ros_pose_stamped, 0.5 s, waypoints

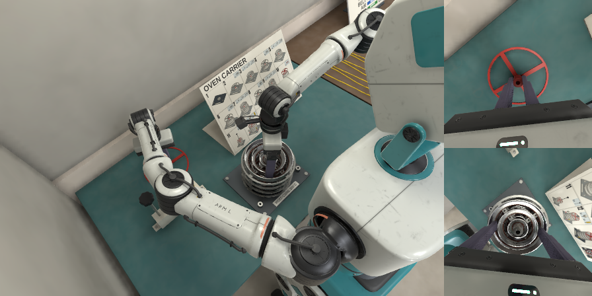R 350 66 141, -1 0 -100, 78 -62 -1, 116. L 623 336 26, 0 0 -100, -33 -94 0, 24. Base. Camera 31 403 895, 49 -27 -83, -58 -81 -8
right_pose: {position: {x: 0.3500, y: 0.0663, z: 0.1412}, orientation: {x: -0.900, y: -0.435, z: 0.002, w: 0.002}}
right_gripper: {position: 0.1156}
left_pose: {position: {x: 0.6232, y: 0.3360, z: 0.0256}, orientation: {x: 0.986, y: -0.167, z: 0.002, w: 0.000}}
left_gripper: {position: 0.0236}
base: {forward: 0.0000, left: 0.0000, turn_left: 0.000}

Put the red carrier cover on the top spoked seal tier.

right_pose: {position: {x: 0.3522, y: 0.0310, z: 0.2072}, orientation: {x: -0.900, y: -0.435, z: -0.002, w: 0.000}}
left_pose: {position: {x: 0.5862, y: 0.2990, z: 0.0966}, orientation: {x: 0.987, y: -0.163, z: 0.004, w: -0.001}}
left_gripper: {position: 0.0000}
base: {forward: -0.0002, left: 0.0000, turn_left: 0.000}
